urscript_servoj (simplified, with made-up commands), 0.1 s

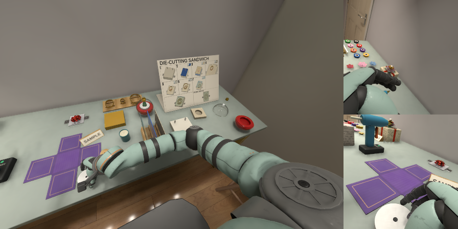R joints 63 15 -70 102 44 -70 107, 390 179 22, -20 49 -85, 93 37 0, 48, tips 13 -2 104, 13 81 105, 5 37 63. L joints 28 103 44 140 -133 118 -69, 374 288 452, 76 -47 -44, -43 -88 20, 81, tips 13 10 103, 18 -89 104, 3 -89 105. Torso joints 206. Base. Head -24 38. Camera 159 -34 527, 60 -33 -73, -41 -91 7
right: servoj([1.0912, 0.2690, -1.2198, 1.7875, 0.7666, -1.2232, 1.8655])
right: rq_move(104)
right: set_thumb([0.013, -0.002, 0.104])
right: set_index([0.013, 0.081, 0.105])
right: set_middle([0.005, 0.037, 0.063])
left: servoj([0.4809, 1.7911, 0.7639, 2.4439, -2.3171, 2.0578, -1.1990])
left: rq_move(0)
left: set_thumb([0.013, 0.010, 0.103])
left: set_index([0.018, -0.089, 0.104])
left: set_middle([0.003, -0.089, 0.105])
set_torso([0.206])
set_base([0.000, 0.000, 0.0000])
set_head([-0.4268, 0.6687])

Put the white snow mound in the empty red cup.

right: rq_move(127)
right: set_thumb([0.013, 0.003, 0.104])
right: set_index([0.013, 0.075, 0.105])
set_base([0.000, 0.000, 0.0002])
